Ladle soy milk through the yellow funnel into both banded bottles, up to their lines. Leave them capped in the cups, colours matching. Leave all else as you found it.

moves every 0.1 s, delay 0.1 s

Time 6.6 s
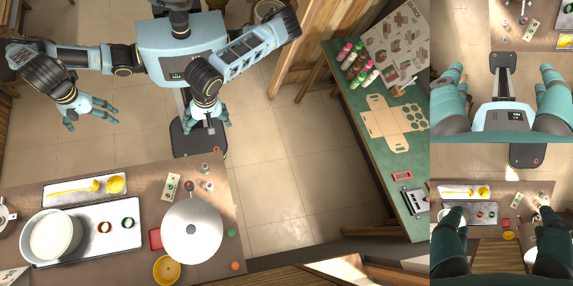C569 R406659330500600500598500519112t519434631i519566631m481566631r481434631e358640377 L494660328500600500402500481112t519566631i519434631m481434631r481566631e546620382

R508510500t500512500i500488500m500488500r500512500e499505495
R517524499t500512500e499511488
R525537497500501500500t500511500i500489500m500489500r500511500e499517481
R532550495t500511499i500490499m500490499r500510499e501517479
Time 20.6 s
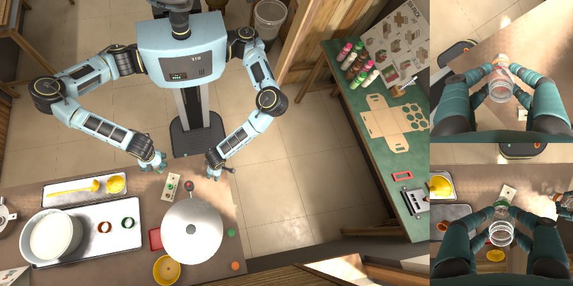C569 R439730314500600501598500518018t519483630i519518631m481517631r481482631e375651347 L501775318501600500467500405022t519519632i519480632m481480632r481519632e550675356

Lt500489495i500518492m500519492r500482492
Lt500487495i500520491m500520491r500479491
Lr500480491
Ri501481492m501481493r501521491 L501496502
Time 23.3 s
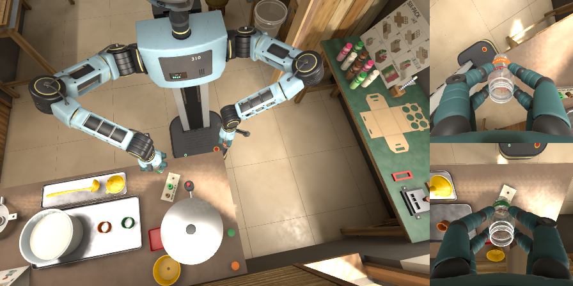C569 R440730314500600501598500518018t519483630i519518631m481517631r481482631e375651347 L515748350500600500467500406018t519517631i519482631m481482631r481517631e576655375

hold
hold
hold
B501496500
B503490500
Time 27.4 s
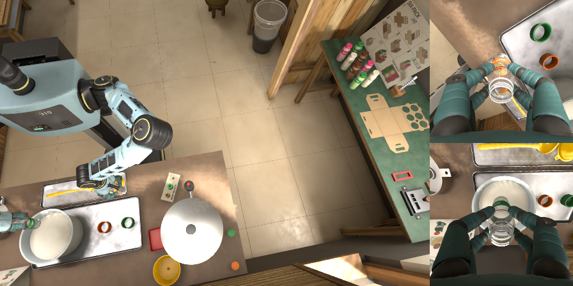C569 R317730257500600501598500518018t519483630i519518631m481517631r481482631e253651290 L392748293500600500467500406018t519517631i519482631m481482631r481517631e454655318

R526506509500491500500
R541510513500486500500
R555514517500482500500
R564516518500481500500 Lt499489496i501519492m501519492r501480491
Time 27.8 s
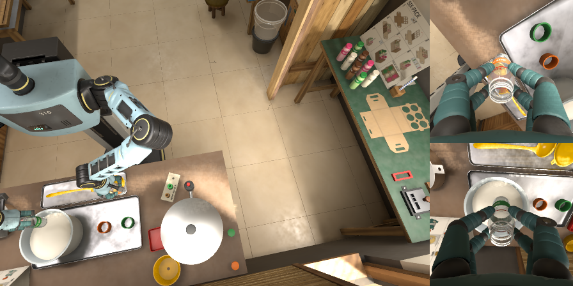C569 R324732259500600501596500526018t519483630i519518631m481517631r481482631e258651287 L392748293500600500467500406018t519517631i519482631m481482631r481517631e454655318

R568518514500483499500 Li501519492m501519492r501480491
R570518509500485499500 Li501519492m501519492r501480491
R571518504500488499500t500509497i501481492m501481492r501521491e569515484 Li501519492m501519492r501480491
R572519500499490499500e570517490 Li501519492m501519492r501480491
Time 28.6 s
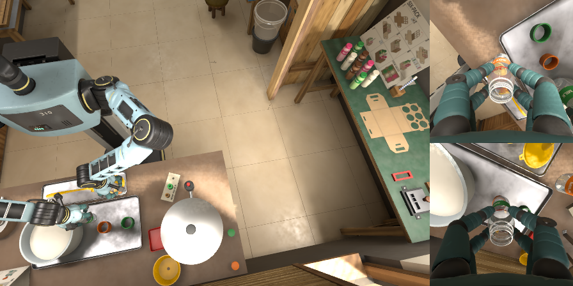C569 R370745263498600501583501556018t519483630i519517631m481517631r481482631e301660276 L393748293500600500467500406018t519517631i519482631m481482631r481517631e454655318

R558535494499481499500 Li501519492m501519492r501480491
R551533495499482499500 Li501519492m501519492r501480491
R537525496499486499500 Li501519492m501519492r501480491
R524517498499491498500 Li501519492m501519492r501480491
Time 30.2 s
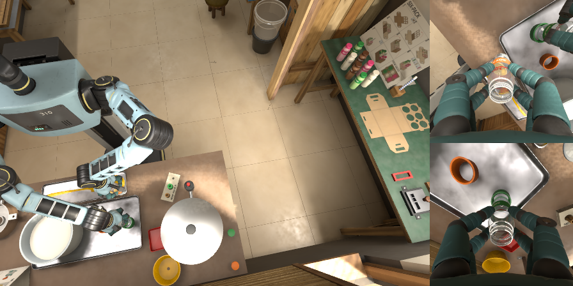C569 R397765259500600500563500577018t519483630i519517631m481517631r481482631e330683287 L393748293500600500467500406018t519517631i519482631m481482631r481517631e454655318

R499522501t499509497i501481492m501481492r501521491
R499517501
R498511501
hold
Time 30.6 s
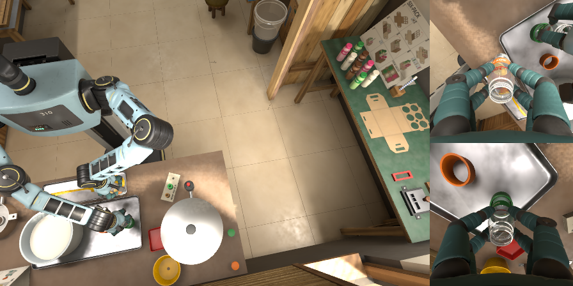C569 R397773259500600500563500577018t519483630i519517631m481517631r481482631e332690289 L393748293500600500467500406018t519517631i519482631m481482631r481517631e454656318

hold
R499500501
hold
hold
hold
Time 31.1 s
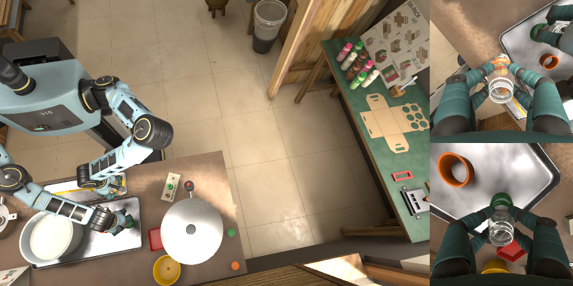C569 R397774259500600500563500577019t519483631i519518631m481518631r481481631e332691290 L393748293500600500467500406018t519517631i519482631m481482631r481517631e454656318

Rt500505499i501490497m501490497r501511496
Rt499500500i500501500m500501500r500499500
Rt500498500i500502500m500502500r500498500
Rt500496500i500504500m500504500r500496500
Rt500489500i500510500m500511500r500490500
Rt500479500i500520500m500520500r500481500
Rt500484500i500515500m500515500r500486500
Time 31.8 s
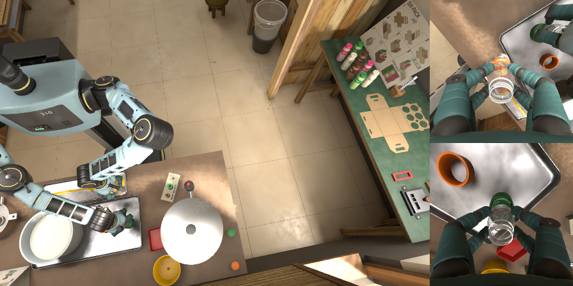C569 R397774259500600500563500577034t518475631i519525631m481525631r481474631e332691290 L393749293500600500467500406018t519517631i519482631m481482631r481517631e454656318

Rt500492500i500509500
Rr500498500
Rm500501500
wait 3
R498497501
R498491501
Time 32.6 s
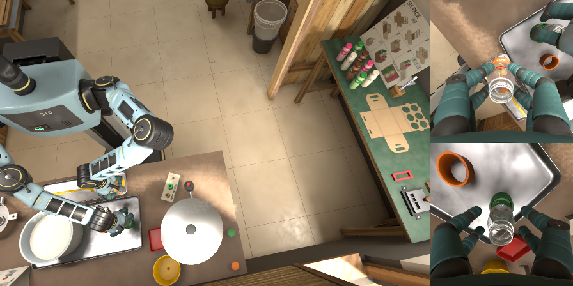C569 R397774259500600500563500577058t518463631i519537631m481537631r481463631e332691290 L393748293500600500467500406018t519517631i519482631m481482631r481517631e454656318

R498480501
R496468501
R491459502500499500500
R479458503500497500500
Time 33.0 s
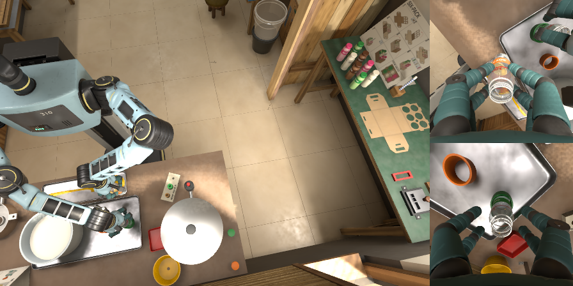C569 R397769259500600500563500577058t518463631i519537631m481537631r481463631e330687287 L393748293500600500467500406018t519517631i519482631m481482631r481517631e454656318

R463463505501495500500
R447470506501493500500
R435477507501492501500
R429483511501490501500
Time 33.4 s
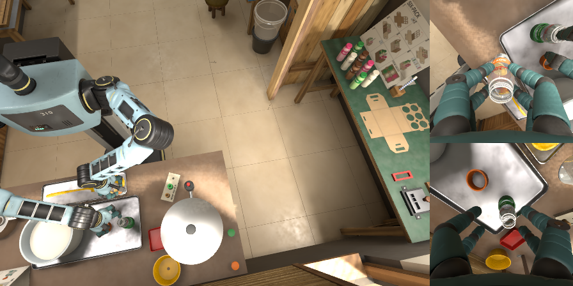C569 R387757260500600499560500580058t518463631i519537631m481537631r481463631e317675279 L393748293500600500467500406018t519517631i519482631m481482631r481517631e454656318

R428487516501488501500
R431490525501486501500 L498500499
R435493535501484501500 L495501495
R438496543501482501500 L490504486
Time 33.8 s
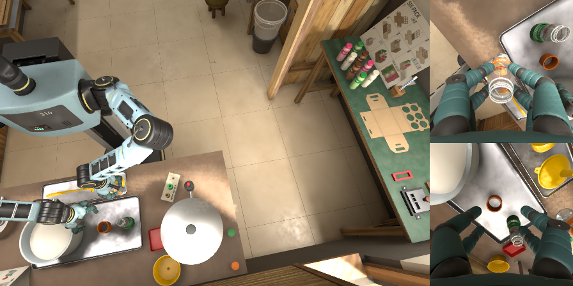C569 R364752264500600499549501587058t518463631i519537631m481537631r481463631e294666274 L392748293500600500467500406018t519517631i519482631m481482631r481517631e454656318

R441498548501481501500e448486509 L483508473
R441500549501480501500e451488512 L476512461
R442503549501479501500 L469514451
R442509543501479501500 L466516446
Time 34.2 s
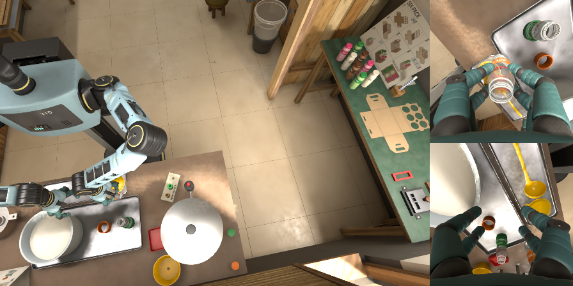C569 R344751279500600499529501596058t518463631i519537631m481537631r481463631e275661277 L388751285500600500467500406018t519517631i519482631m481482631r481517631e448658312

R442518534501480501500e447517520 L464516444
R442528524501481501500e440537527 L466516446
R442537516501481501500e436550536 L468515450
R444542510501482501500 L473512459
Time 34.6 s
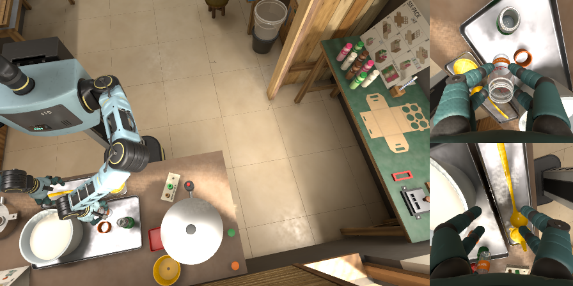C569 R325756290501600499506501600058t518463631i519537631m481537631r481463631e257665283 L377756267501600501467501406018t519517631i519482631m481482631r481517631e434665302

R447541507500483501500e449541548 L481508471
R457534505500487501500e462532543 L490504483
R469524504499491501500e474521533
R482514503499494501500e488510518
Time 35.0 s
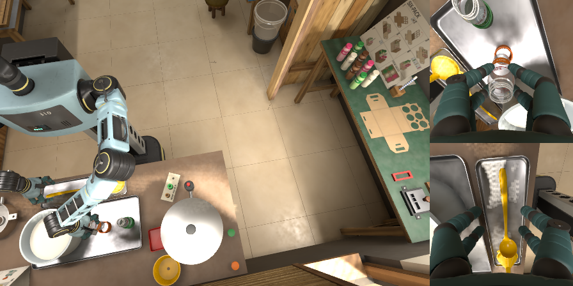C569 R307769293501600501486499599058t518463631i519537631m481537631r481463631e239680298 L369760255500600501467501406018t519517631i519482631m481482631r481517631e423671298

R492506501
L501500500
hold
hold
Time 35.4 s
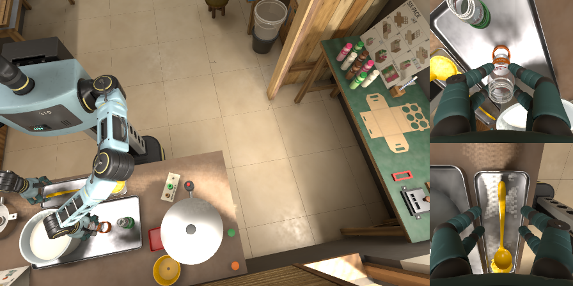C569 R302773293500600500481500598058t518463631i519537631m481537631r481463631e235682303 L369760255500600500467500406018t519517631i519482631m481482631r481517631e423672298

hold
hold
hold
R502500501 L502499501
hold
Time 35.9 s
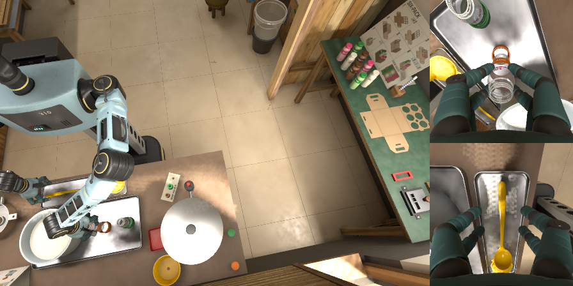C569 R302773293500600500481500598058t518463631i519537631m481537631r481463631e235682303 L369760254500600500467500406018t519517631i519482631m481482631r481517631e423672298

R502500501 L502499501
hold
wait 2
Rt500505500i500495500m500495500r500505500 L501501501
L501504501
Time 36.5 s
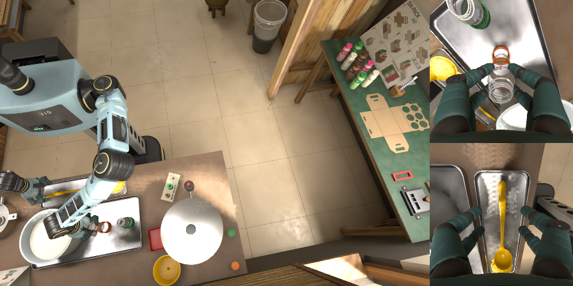C569 R303773293500600500481500598058t518463631i519537631m481537631r481463631e236682303 L369760254500600500467500406018t519517631i519482631m481482631r481517631e423671298

R501499501t500505500i500495500m500495500r500505500 L502510501
Rt500501500i500498500 L502516502
Rt500506499i500491498m500491498r500509498 L502522502
Rt500503500i500495499m500495499r500505499 L501525502
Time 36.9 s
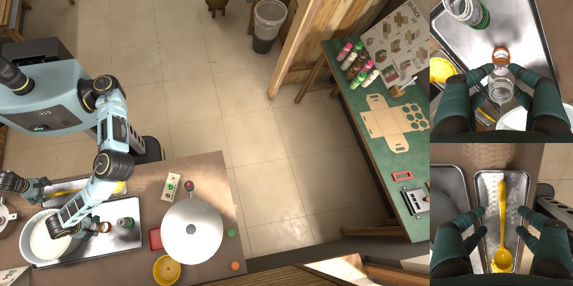C569 R303773293500600500481500598048t518468631i519532631m481532631r481468631e236682302 L370763254500600500467500406018t519517631i519482631m481482631r481517631e423673298

Rt500508499i500488498m500488498r500512498 L501525501
Rt500499501i500503501m500502501r500497501 L501523501
Ri500504501m500504501 L501517501
L501510501
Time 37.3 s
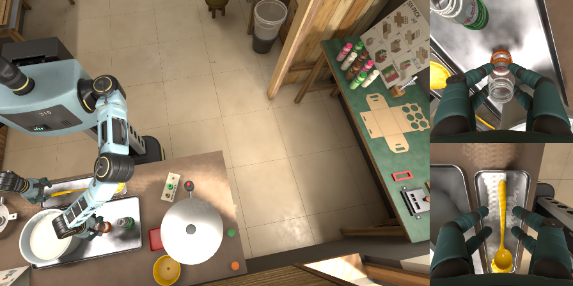C569 R303773293500600500481500598034t518474630i519524630m481524630r481476630e236682302 L370771254500600500467500406018t519517631i519482631m481482631r481517631e421678297

L500505502
hold
hold
hold
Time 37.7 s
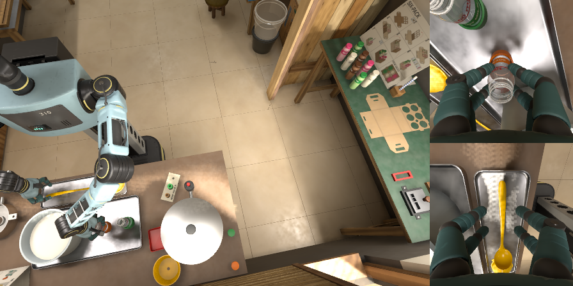C569 R303773293500600500481500598043t518470631i519529631m481529631r481470631e236682302 L370774255500600500467500406018t519517631i519482631m481482631r481517631e420680297

hold
R500503501t500506500i500495500m500495500r500505500 Lt500492498i501514495m501514495r501484494
R500508502 Lt500497499i500505498m500505498r500495498
R501517503t500506500i500495500m500495500r500505500 Lt500501500i500499500m500499500r500501500
R503526503500499500500t500506500i500495500m500495500r500506500 L501499501t500503500i500497500m500497500r500503500
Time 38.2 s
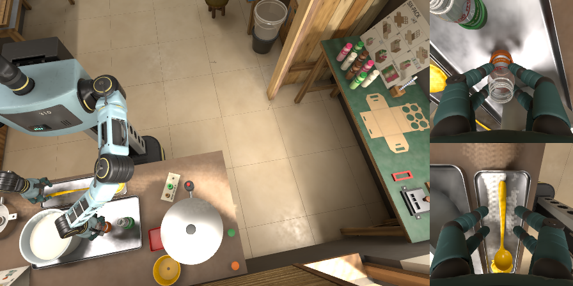C569 R302774293500600500481500598036t518475631i519527631m481527631r481473631e236683302 L370774255500600500467500406019t519517631i519482631m481482631r481518631e420680297

R504533503t500506500i500495500m500495500r500506500e512517489 L501498501t500505500i500495500m500495500r500505500
R504535503500498500500t500506500i500495500m500495500r500506500e512522492 L501494501t500517500i500483500m500483500r500517500
R502533502t500506500i500495500m500495500r500506500e511520494 L501483501t500518500i500483500m500483500r500518500
R501528502t500506500i500495500m500495500r500506500 L501470502500501500500t500512500i500488500m500488500r500513500
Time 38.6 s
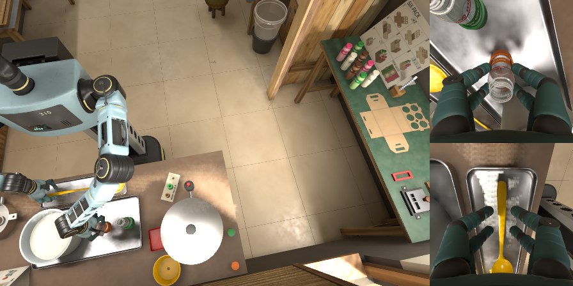C569 R303784294500600500480500598023t518482631i519521631m481521631r481479631e239688299 L370774254500600500467500406034t519525631i519475631m481475631r481524631e420680297

R501520502t500506500i500495500m500495500r500506500 L503460504499506498500
R500513502t500506500i500495500m500495500r500506500 L507456509498513496500
R501506501t500504500i500495500m500495500r500506500 L513461516496526493500
Rt500500499i500501500m500499500r500503500 L518468522493537490500
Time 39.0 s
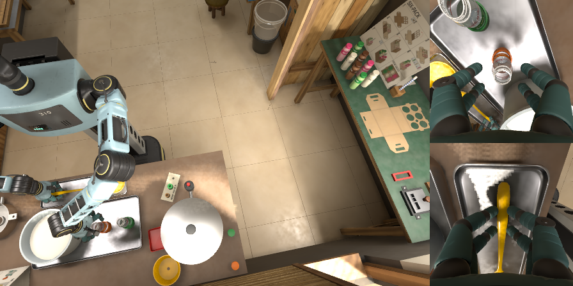C569 R304792294500600500479500598011t518489631i519516631m481516631r481486631e242692298 L370762255502600499461499408057t519537631i519464631m481464631r481537631e423672298

Rt500507497i500491496m500491496r500508496 L522476527490547488500e519465511
Ri500490496m500490496 L524480530488552488500e523464515
Rr500507497 L526482532486555489500e529465520
R500501501t500507497i500489496m500489496r500507497 L527483533485556492500e537472526
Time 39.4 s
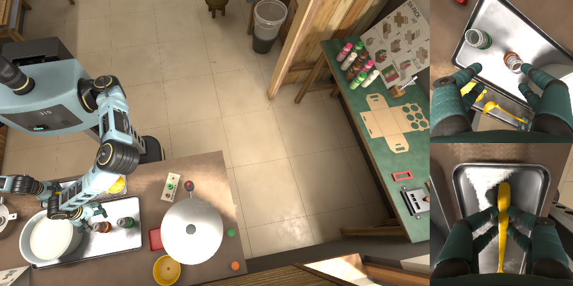C569 R304792294500600500479500598009t518490631i519515631m481515631r481489630e242692298 L377753263510598484422498437057t519537631i519463631m481463631r481537631e430660301

Rt500508497i500488496m500487495r500508497 L528484534484556495500e557490536
Ri500487495m500486494r500509496 L527487534483556498500e573514548
Rt500508497i500487495m500485494r500509496 L524498533480554502500e583540563
Rt500506497i500489495r500509496 L522510531477551505500e580558579
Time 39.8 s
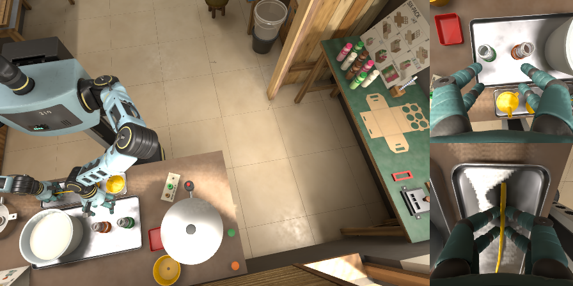C569 R303793294500600500479500598001t518493629i519511629m481510629r481492629e242692298 L386747273499593462400498498057t519537631i519463631m481463631r481537631e448655313

R501498500t500507497i500488495r500510496 L518523528476544509500e565563585
R500496501t500508497i500487495m500489495r500511495 L515531524477537511500e544557583
R500494501t500509496i500486494m500487494r500512494 L511537523479533512500e527551576
R499491501500501500500i500484493m500486493r500513494 L509536523482527513500e514547569
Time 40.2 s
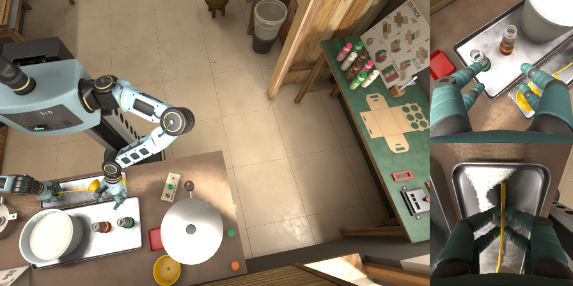C569 R304792294500600500479500598000t518494629i519510629m481509629r481493629e242692298 L391752281467579448414497550057t519537631i519463631m481463631r481537631e471674338

R499488501501501500500t500510495i500483491m500485492r500514493 L510534523484522513500e506538558
R499485501i500482491m500484492 L511531522486519513500
R499483502502502500500t500511494i500481490m500482491r500515492 L509529523486517514500
R496482505506505500500t500512494i500480489m500481490r500517491 L504525531486514516500e496521522
